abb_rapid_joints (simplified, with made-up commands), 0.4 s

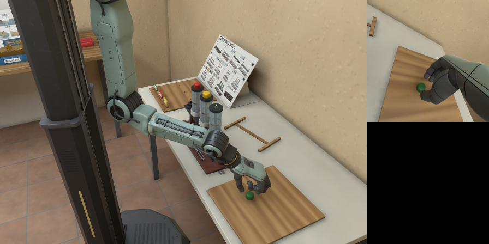R joints 28 -8 94 18 -49 -29, 498 -142 60, 5 0 -100, 99 -11 5, 38, tips 20 28 149, 31 85 150, 8 85 149, -13 49 79. Torso joints 799. Base. Camera 232 -888 898, 3 82 -58, 100 -5 -2
MoveAbsJ [27.5,-7.9,93.7,18.0,-49.4,-28.6], v10, fine, tool0;
g_MoveTo 38.1;
Set_thumb [19.7,27.8,148.9];
Set_index [31.0,85.1,150.2];
Set_middle [8.3,84.9,149.3];
Set_ring [-13.4,48.7,79.4];
Set_torso [799.2];
Set_base [0.0,0.0,0.0];

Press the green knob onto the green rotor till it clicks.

MoveAbsJ [27.3,-6.6,87.3,19.3,-44.5,-30.5], v80, fine, tool0;
g_MoveTo 27.3;
Set_thumb [19.7,33.8,148.9];
Set_index [31.0,79.1,150.2];
Set_middle [8.3,80.9,150.3];
Set_ring [-13.4,48.6,79.5];
